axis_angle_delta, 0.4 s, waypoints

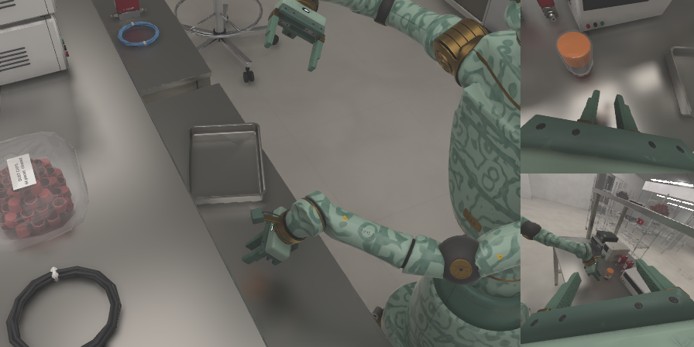R 435 -364 391, 58 77 -24, 75 -40 52, 99. L 633 -148 64, 51 -37 -77, -57 -82 1, 27. Camera 941 597 1170, -28 -63 -73, -91 42 -1

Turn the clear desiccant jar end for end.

right position: 0.0 0.1 0.0
left position: 2.7 3.5 5.2; rotation: -0.45 -0.76 0.48 4.3; gripper: 9.2
